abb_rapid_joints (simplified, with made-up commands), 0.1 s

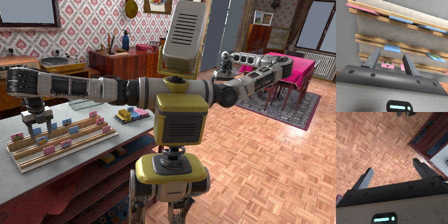R joints -11 115 19 116 -65 86 -149, 350 -356 270, 0 0 -100, 0 100 0, 110. L joints 59 119 -87 107 98 -63 -157, 189 571 96, 0 0 -100, 60 -80 0, 62. Torso joints 415. Base. Camera -728 207 684, 87 -21 -44, -19 -98 10
T_ROB_R: MoveAbsJ [-11.4,114.7,19.4,115.6,-65.3,85.5,-148.7], v10, fine, tool0;
T_ROB_R: g_MoveTo 110.0;
T_ROB_L: MoveAbsJ [59.0,118.6,-87.0,106.6,97.9,-62.7,-157.0], v10, fine, tool0;
T_ROB_L: g_MoveTo 62.3;
Set_torso [415.4];
Set_base [0.0,0.0,0.0];

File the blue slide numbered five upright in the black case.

T_ROB_R: MoveAbsJ [-11.5,114.8,19.5,115.5,-65.3,85.5,-148.7], v10, fine, tool0;
T_ROB_L: MoveAbsJ [58.8,117.9,-88.0,106.3,97.6,-61.5,-156.8], v40, fine, tool0;
T_ROB_L: g_MoveTo 62.8;
